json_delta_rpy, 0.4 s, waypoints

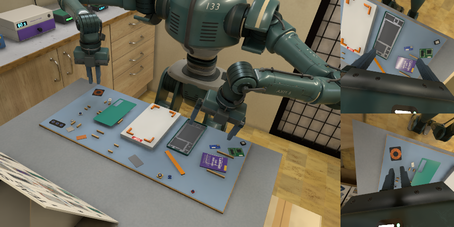R 341 -267 82, 0 0 -100, -48 87 0, 16. L 381 200 100, -13 -25 -96, -22 95 -22, 110. Base. Camera 996 342 616, -72 -33 -61, -46 88 8

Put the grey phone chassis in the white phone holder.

{"right": {"position": {"x": 0.0, "y": 0.1, "z": 0.3}, "rotation": {"roll": 0.1, "pitch": 0.0, "yaw": 0.0}}, "left": {"position": {"x": -14.1, "y": -77.3, "z": 9.3}, "rotation": {"roll": 14.0, "pitch": -8.1, "yaw": -14.2}}}
